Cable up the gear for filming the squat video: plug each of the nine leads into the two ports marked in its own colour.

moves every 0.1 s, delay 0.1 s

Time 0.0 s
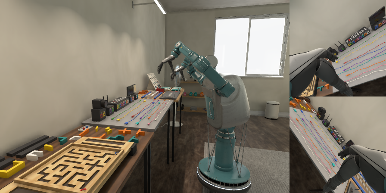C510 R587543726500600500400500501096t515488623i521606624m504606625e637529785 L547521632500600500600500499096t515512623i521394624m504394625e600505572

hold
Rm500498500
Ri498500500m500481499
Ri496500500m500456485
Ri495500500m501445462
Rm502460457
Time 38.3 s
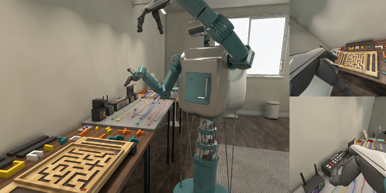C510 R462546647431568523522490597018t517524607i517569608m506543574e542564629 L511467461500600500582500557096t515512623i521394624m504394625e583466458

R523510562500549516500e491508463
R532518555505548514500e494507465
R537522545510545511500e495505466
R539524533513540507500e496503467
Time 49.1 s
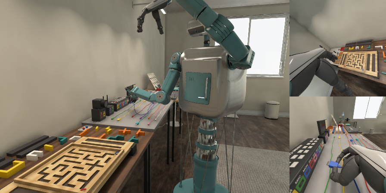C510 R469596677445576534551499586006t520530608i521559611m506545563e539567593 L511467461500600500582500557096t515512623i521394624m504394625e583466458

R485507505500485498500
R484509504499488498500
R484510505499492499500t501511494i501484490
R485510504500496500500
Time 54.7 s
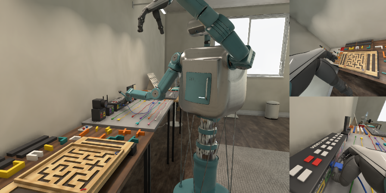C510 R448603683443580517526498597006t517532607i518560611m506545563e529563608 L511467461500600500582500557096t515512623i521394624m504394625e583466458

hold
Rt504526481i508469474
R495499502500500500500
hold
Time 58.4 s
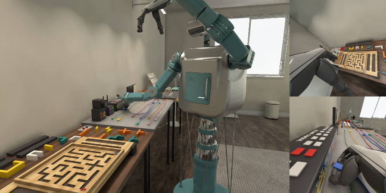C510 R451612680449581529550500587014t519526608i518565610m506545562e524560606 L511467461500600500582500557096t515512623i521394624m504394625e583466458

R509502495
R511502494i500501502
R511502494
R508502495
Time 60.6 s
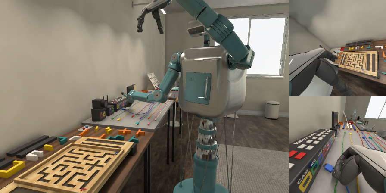C510 R460605679445581521536500593000t518538605i520548606m506543571e536566600 L511467461500600500582500557096t515512623i521394624m504394625e583466458

R502495501501494500500t503520487i504484487m500500497
Rt503521487m500500497
R500500500500500500500t503521486m500500497
Rt503519488i504485488m500500497
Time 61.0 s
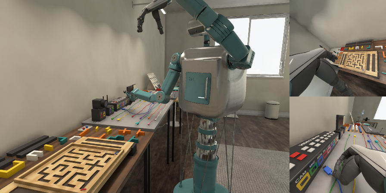C510 R460603679443580518529500596000t518539606i520548607m507543567e538567601 L511467461500600500582500557096t515512623i521394624m504394625e583466458

R500500500500500500500t502513492i503491492m500500497
Rt501509494i502494494m500500497
R500500501t501506496i502497496m500500497
R500500501500501501500t500502498i501499499m500500497
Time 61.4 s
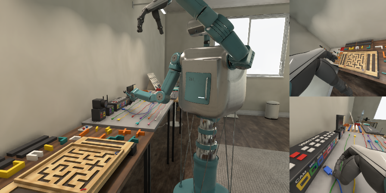C510 R460603679443580518529500596000t518539605i520550606m507544563e538567601 L511467461500600500582500557096t515512623i521394624m504394625e583466458

Rt500499500i500502501m500501498
Ri498502501m500501501
Rm500501504
Rt501506497i501495497m500500505
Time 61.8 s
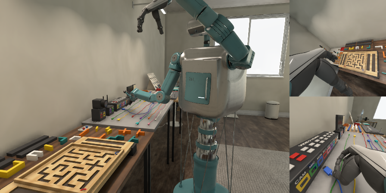C510 R460603679442580518530500595000t518538605i520551607m507545564e537567601 L511467461500600500582500557096t515512623i521394624m504394625e583466458

Rt502514491i503488491
Rt503518488i503484487m500500499
Rt502513491i502488491m500500497
Rt502508495i502492495
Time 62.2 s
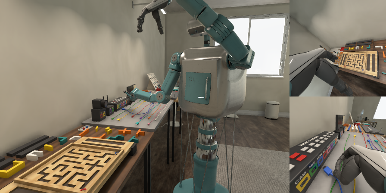C510 R460603679442580518530500595000t517540604i520550606m507544564e537567601 L511467461500600500582500557096t515512623i521394624m504394625e583466458

Rt501503497i501497497m500500497
Rt501499500i501501500
R499501500500501500500t501497501i501503501
R498502499500503499500t500493502i500508502m500499503
R497504498500507499500t500489502i498514502m500499509
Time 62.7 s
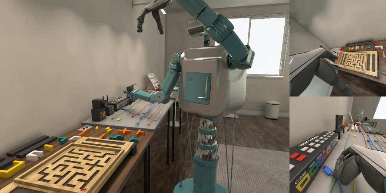C510 R460603679443580519532500595000t518537605i520554607m507544562e536567600 L511467461500600500582500557096t515512623i521394624m504394625e583466458

R494507497500513499500t500488503i498515501m500499507
R492509496499516499500t500493501i498509500m500500506
R491509495499517499500m499500506
R493509496500515499500t500500499i499500500
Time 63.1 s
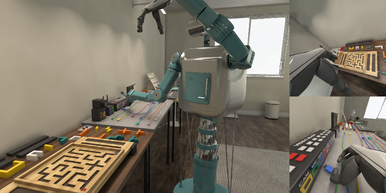C510 R457607678449581530551500586014t517527607i518567608m507543572e527562599 L511467461500600500582500557096t515512623i521394624m504394625e583466458

R496509497500510500500
R498509499500505500500t500501500i500499500
R499509499
R500508500
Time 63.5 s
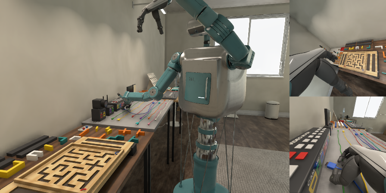C510 R456610677453581535559500580013t518527606i518567608m506543574e524559601 L511467461500600500582500557096t515512623i521394624m504394625e583466458

R501506500i500499500
R500504500t500501500
hold
Rm500501500
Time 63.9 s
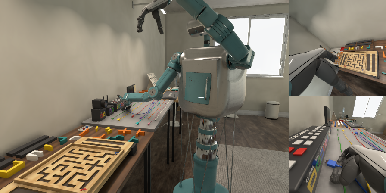C510 R456612677453581535559500581012t518528606i518566608m506543574e524560601 L511467461500600500582500557096t515512623i521394624m504394625e583466458

Ri500499500
hold
Rt500504500i500495500
Ri500495500
Rt500504500i500495500
Ri501495500
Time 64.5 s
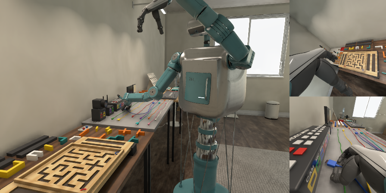C510 R456612677453581535559500581006t518532606i518562608m506544574e524560601 L511467461500600500582500557096t515512623i521394624m504394625e583466458

Rt500502500i501495500
Rt500500499i500497499
Rt501510495i502489494m500500498
Rt502519489i504482488m500500497
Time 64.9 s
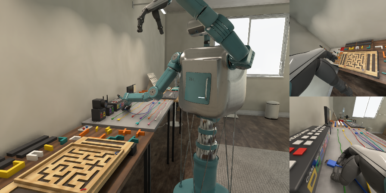C510 R456612677453581535559500581006t518531607i518560608m506544574e524560601 L511467461500600500582500557096t515512623i521394624m504394625e583466458

R500500500t502522487i504479486m500500497
R501498500m500500497
R502494501500497500500m500500497
R503490502500492500500t501518490i503483489m500500497
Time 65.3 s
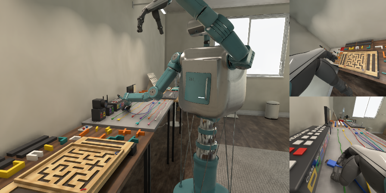C510 R456611677453581534559500581005t518532607i518560609m506544570e525560601 L511467461500600500582500557096t515512623i521394624m504394625e583466458

R506486504500487501500t501513493i503486492m500500497
R508485505501483501500t501511494i502489493m500500497
R508485505501482501500i498488493m500500497
R506488504501485501500m500500497
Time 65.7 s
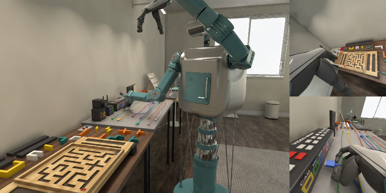C510 R459605678445581523538500592005t517532607i521560609m506544566e533565599 L511467461500600500582500557096t515512623i521394624m504394625e583466458

R504492503501490501500
R502496501500495500500i502489493m500501498
Rt500507497i501493497
Rt500507497i501494498
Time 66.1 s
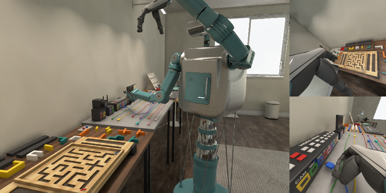C510 R460603679443580518529500596000t519539603i520551604m506545563e536567600 L511467461500600500582500557096t515512623i521394624m504394625e583466458

Rt499495503i499503504m500499505
Rt499500502i500499502m500499511
Rt499502502i500500502
Rm500500506
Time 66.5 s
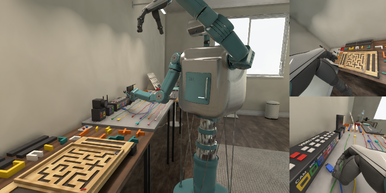C510 R460603679443580518529500596000t518539606i519552608m506543572e536567600 L511467461500600500582500557096t515512623i521394624m504394625e583466458

Rt500504500
Rt500502499i500497499m500500499
Rm500500497
Rm500500497
Rm500500497
hold
